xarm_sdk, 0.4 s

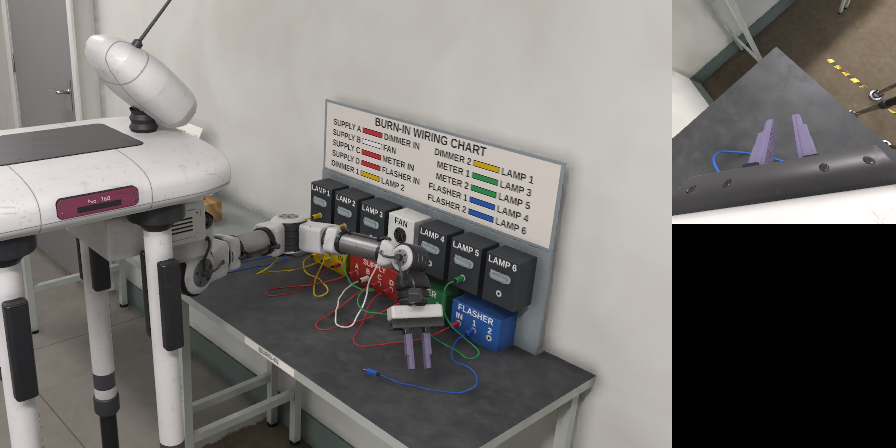R 581 -371 102, -30 -50 -81, -86 51 0, 24. Camera -460 -1277 922, 62 70 -35, 76 -65 4
arm.set_servo_cartesian([581.3, -371.1, 101.6, 179.6, -35.4, -120.7])
arm.set_gripper_position(184)

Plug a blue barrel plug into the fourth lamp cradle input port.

arm.set_servo_cartesian([550.7, -345.0, 96.9, 179.8, -35.5, -153.7])
